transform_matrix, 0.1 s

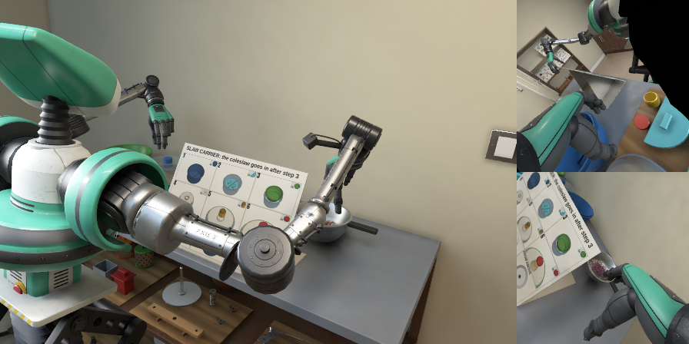R 453 -480 226, 1 0 -100, 82 58 0, 96, tips 15 -12 123, 21 106 124, 4 106 125, -12 107 122, -28 104 102. L 549 225 206, -5 -9 -99, 47 88 -10, 69, tips 15 -5 124, 24 -89 125, 6 -89 125, -10 -40 66, -22 -39 60. Base. Camera -396 -793 617, 79 50 -35, 55 -84 5
right matrix: -0.577 0.817 0.005 0.453 0.817 0.577 -0.001 -0.480 -0.004 0.003 -1.000 0.226; gripper: 0.096; thumb: 0.015 -0.012 0.123; index: 0.021 0.106 0.124; middle: 0.004 0.106 0.125; ring: -0.012 0.107 0.122; little: -0.028 0.104 0.102
left matrix: -0.882 0.468 -0.055 0.549 0.472 0.877 -0.089 0.225 0.006 -0.105 -0.995 0.206; gripper: 0.069; thumb: 0.015 -0.005 0.124; index: 0.024 -0.089 0.125; middle: 0.006 -0.089 0.125; ring: -0.010 -0.040 0.066; little: -0.022 -0.039 0.060
base: 0.000 0.000 0.000

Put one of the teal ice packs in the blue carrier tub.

right matrix: -0.577 0.817 0.006 0.453 0.817 0.577 -0.002 -0.480 -0.005 0.004 -1.000 0.226; ring: -0.013 0.107 0.122
left matrix: -0.747 0.661 -0.070 0.519 0.664 0.745 -0.063 0.242 0.011 -0.093 -0.996 0.201; little: -0.021 -0.039 0.060
